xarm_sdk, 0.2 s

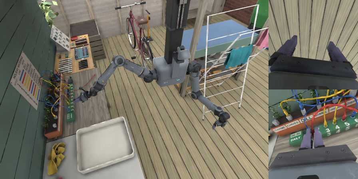R 131 -972 913, 0 -94 -35, -99 4 -10, 12. L 494 392 442, 0 0 -100, 0 100 0, 94. Base. Camera 1119 -518 1976, -67 8 -74, 20 98 -9
right.set_servo_cartesian([131.4, -971.7, 912.9, -163.3, -68.7, -108.0])
right.set_gripper_position(104)
left.set_servo_cartesian([494.3, 392.3, 441.9, -180.0, 0.0, 180.0])
left.set_gripper_position(850)
base.move(0.0, 0.0, 0.0)

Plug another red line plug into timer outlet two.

right.set_servo_cartesian([122.3, -1015.6, 906.0, -176.7, -76.9, -88.8])
right.set_gripper_position(0)
left.set_servo_cartesian([494.4, 391.9, 441.8, -180.0, 0.0, 180.0])
